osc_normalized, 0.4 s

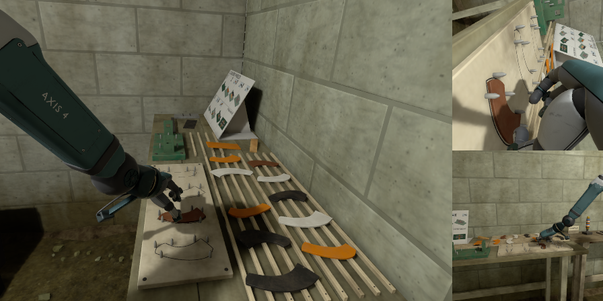R 570 -423 42, 4 -58 -81, 99 -6 10, 23, tips 16 21 106, 17 73 108, 6 43 68. Base. Camera 10 -394 425, 90 -21 -38, -21 -98 5

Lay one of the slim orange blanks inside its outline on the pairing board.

[-0.007, -0.010, 0.004, -0.004, 0.002, -0.005, 0.50, -0.001, -0.012, 0.000, -0.006, 0.006, 0.000, 0.000, 0.005, 0.021, 0.000, 0.000, 0.000]
